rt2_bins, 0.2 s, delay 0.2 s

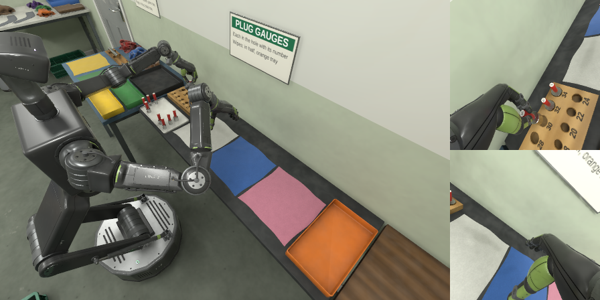R 555 -214 178, 0 0 -100, 100 0 0, 96, tips 15 -12 123, 21 106 124, 4 106 125, -13 107 122, -28 104 102. L 666 213 129, -1 -1 -100, -87 50 1, 4, tips 16 -37 124, 23 -53 125, 7 -60 126, -10 -43 56, -22 -42 51. Base. Camera 123 -766 794, 41 51 -75, 77 -64 -1

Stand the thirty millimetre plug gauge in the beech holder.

0 128 128 128 128 128 128 0 128 128 128 128 128 128 128 128 128 128 128 128 128 128 128 128 128 121 128 128 128 255 128 128 128 128 128 128 128 128 128 128 128 128 128 128 128 128 128 128
